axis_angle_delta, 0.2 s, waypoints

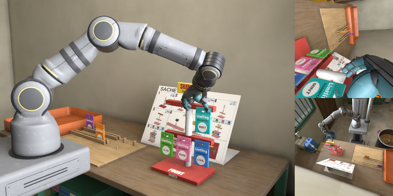R 498 -276 260, 61 -4 -79, 4 100 -2, 64, tips 13 1 104, 18 78 105, 4 78 105. Base. Camera -361 -738 481, 77 61 -19, 62 -78 1

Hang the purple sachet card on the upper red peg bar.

position: 1.9 15.2 4.9; rotation: 0.10 0.99 0.06 4.5; gripper: 6.3; thumb: 0.0 -0.1 0.0; index: 0.0 0.0 0.0; middle: 0.0 0.0 0.0
base: 0.0 -0.1 0.0
